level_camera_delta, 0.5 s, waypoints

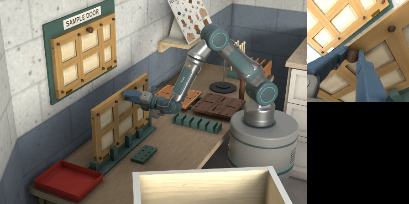R -133 1009 2174, -87 3 49, 31 80 51, 27. Base. Camera 1310, 0 43 90, 100 0 0

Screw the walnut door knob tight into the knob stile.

R492500486380501566494
